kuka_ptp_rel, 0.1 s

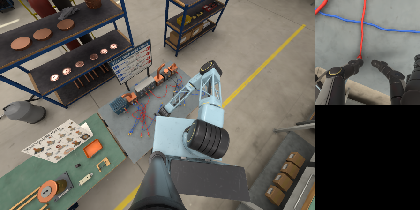R joints 17 99 34 133 -141 61 153, 280 176 52, 1 1 -100, 95 -30 0, 22, tips 0 -23 176, 30 125 157, 0 21 178, -30 125 157. Torso joints 904. Base. Head 5 68. Camera -3 208 1180, 38 4 -92, 10 -100 0

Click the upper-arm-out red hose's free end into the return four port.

PTP_REL {A1 1.01, A2 1.10, A3 -0.28, A4 0.62, A5 -0.93, A6 1.38, A7 -0.23}
GRIP(21.9)
